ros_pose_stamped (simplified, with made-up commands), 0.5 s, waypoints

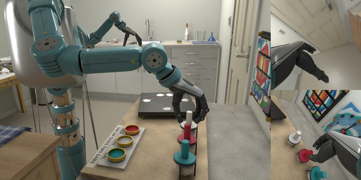R 468 -578 147, 0 0 -100, 100 -9 0, 31, tips 15 24 124, 22 69 125, 4 70 126. L 454 337 268, 0 0 -100, -100 0 0, 96, tips 15 12 123, 21 -106 124, 4 -106 125. Base. Camera 223 -1107 432, 16 94 -32, 98 -18 -4
right_pose: {position: {x: 0.4684, y: -0.5782, z: 0.1465}, orientation: {x: -0.738, y: -0.674, z: -0.001, w: 0.000}}
right_gripper: {position: 0.0307}
right_thumb: {thumb_x: 0.0149, thumb_y: 0.0238, thumb_z: 0.1245}
right_index: {index_x: 0.0215, index_y: 0.0693, index_z: 0.1253}
right_middle: {middle_x: 0.0040, middle_y: 0.0698, middle_z: 0.1255}
left_pose: {position: {x: 0.4540, y: 0.3374, z: 0.2685}, orientation: {x: 0.707, y: -0.707, z: 0.000, w: 0.000}}
left_gripper: {position: 0.0960}
left_thumb: {thumb_x: 0.0151, thumb_y: 0.0120, thumb_z: 0.1231}
left_index: {index_x: 0.0212, index_y: -0.1057, index_z: 0.1242}
left_middle: {middle_x: 0.0041, middle_y: -0.1062, middle_z: 0.1253}
base: {forward: 0.0000, left: 0.0000, turn_left: 0.000}

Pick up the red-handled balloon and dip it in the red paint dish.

right_pose: {position: {x: 0.4704, y: -0.5768, z: 0.0917}, orientation: {x: -0.739, y: -0.674, z: 0.000, w: 0.000}}
right_gripper: {position: 0.0305}
right_thumb: {thumb_x: 0.0150, thumb_y: 0.0236, thumb_z: 0.1245}
right_index: {index_x: 0.0215, index_y: 0.0693, index_z: 0.1252}
right_middle: {middle_x: 0.0041, middle_y: 0.0699, middle_z: 0.1255}
left_pose: {position: {x: 0.4541, y: 0.3374, z: 0.2685}, orientation: {x: 0.707, y: -0.707, z: 0.000, w: 0.000}}
base: {forward: 0.0000, left: 0.0003, turn_left: 0.000}
